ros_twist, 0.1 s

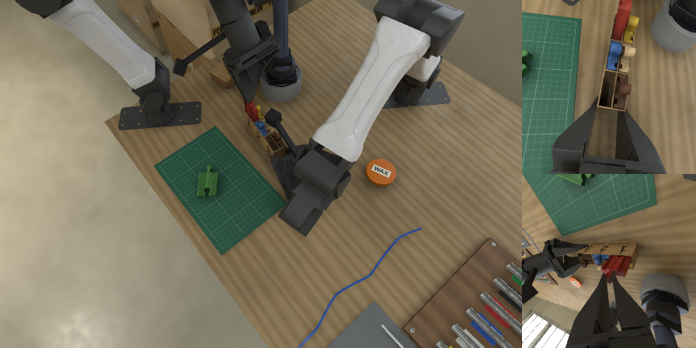R 122 -84 114, 33 33 -88, -81 -37 -45, 10. L 216 -26 29, -56 -28 -78, -44 90 -1, 32. Camera 594 -69 647, -48 0 -88, 7 100 -4

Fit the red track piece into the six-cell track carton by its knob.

right_twist: {linear: {x: 0.000, y: -0.001, z: -0.038}, angular: {x: 0.03, y: 0.00, z: 0.02}}
right_gripper: {position: 0.007}
left_twist: {linear: {x: 0.000, y: 0.000, z: 0.000}, angular: {x: 0.00, y: 0.00, z: 0.00}}
left_gripper: {position: 0.031}
